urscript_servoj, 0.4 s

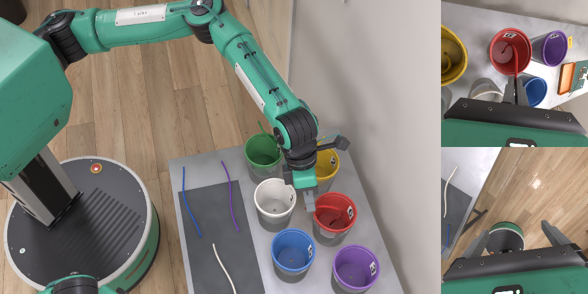R joints 92 41 -72 87 -90 109 -133, 644 -257 994, 0 0 -100, 0 -100 0, 110. L joints 106 28 -109 60 109 -61 64, 835 208 957, 37 -23 -90, 49 -77 40, 4. Torso joints 507. Camera 1005 -273 1996, -35 41 -84, 83 56 -7
servoj([1.5986, 0.7125, -1.2494, 1.5244, -1.5677, 1.9090, -2.3261]) # right
rq_move(0) # right
servoj([1.8435, 0.4893, -1.8967, 1.0464, 1.8988, -1.0699, 1.1118]) # left
rq_move(246) # left
set_torso([0.507])

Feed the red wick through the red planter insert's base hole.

servoj([1.8434, 0.4886, -1.8965, 1.0455, 1.8994, -1.0713, 1.1116]) # left
rq_move(207) # left
